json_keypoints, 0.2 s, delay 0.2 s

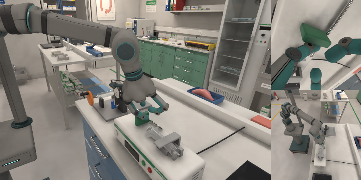R 387 606 1046, 0 31 -95, 0 95 31, 19, tips 0 0 179, 25 14 132, -25 14 132. Camera 816 261 1400, -75 51 -41, 56 83 2
{"arm": {"points": [386.8, 568.0, 1160.0, 387.4, 587.2, 1040.0, 387.4, 624.0, 1052.2], "thumb": [0.0, 0.4, 178.7], "index": [24.6, 13.9, 132.3], "middle": [-25.1, 14.3, 132.0]}}

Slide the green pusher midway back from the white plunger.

{"arm": {"points": [368.3, 568.3, 1159.9, 368.6, 587.5, 1039.9, 368.5, 624.1, 1051.9], "thumb": [0.0, 0.5, 179.6], "index": [24.8, 14.0, 132.2], "middle": [-24.5, 14.7, 132.2]}}
